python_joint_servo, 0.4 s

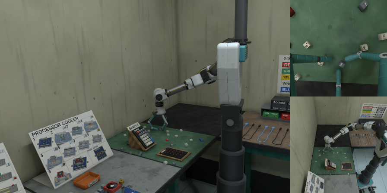R joints 44 51 -66 76 66 -71 60, 554 -448 -15, -1 0 -100, 79 -61 -1, 40, tips 0 -26 167, 23 13 167, -22 13 168. Torso joints 505. Base. Camera -156 1266 724, 42 -88 -24, -91 -42 -6
arm.servo_j([0.760, 0.896, -1.146, 1.330, 1.150, -1.235, 1.054])
arm.gripper.move(0.040)
arm.move_thumb(0.000, -0.026, 0.167)
arm.move_index(0.023, 0.013, 0.167)
arm.move_middle(-0.022, 0.013, 0.168)
torso.move(0.505)
base.move(0.000, 0.000, 0.000)

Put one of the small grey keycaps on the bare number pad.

arm.servo_j([0.755, 0.885, -1.148, 1.310, 1.146, -1.223, 1.047])
arm.gripper.move(0.039)
